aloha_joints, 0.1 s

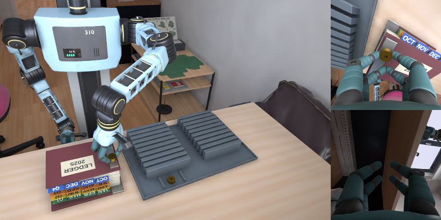R joints -34 8 -30 70 20 67 -30, 267 -111 622, 98 15 13, -15 12 98, 16, tips 19 -16 131, 19 17 131, -19 16 131, -19 -16 131. L joints 98 14 -106 62 -68 82 -12, 547 64 858, -12 -8 -99, 56 -83 0, 20, tips 19 18 131, 19 -18 131, -19 -6 127, -19 6 127. Torso joints 602. Base. Camera 1111 73 1438, -77 23 -59, 25 97 6
[1.706, 0.248, -1.858, 1.083, -1.195, 1.438, -0.201, 0.18, 0.019, 0.018, 0.131, 0.019, -0.018, 0.131, -0.019, -0.006, 0.127, -0.019, 0.006, 0.127, -0.598, 0.142, -0.522, 1.219, 0.356, 1.173, -0.522, 0.14, 0.019, -0.016, 0.131, 0.019, 0.017, 0.131, -0.019, 0.016, 0.131, -0.019, -0.016, 0.131, 0.602, 0.000, 0.000, 0.000]

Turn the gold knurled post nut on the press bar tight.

[1.691, 0.224, -1.834, 1.055, -1.252, 1.527, -0.798, 0.05, 0.019, 0.003, 0.126, 0.019, 0.003, 0.122, -0.019, 0.002, 0.123, -0.019, -0.002, 0.123, -0.598, 0.142, -0.522, 1.219, 0.355, 1.174, -0.522, 0.15, 0.019, -0.016, 0.131, 0.019, 0.016, 0.131, -0.019, 0.016, 0.131, -0.019, -0.016, 0.131, 0.602, 0.000, 0.000, 0.000]
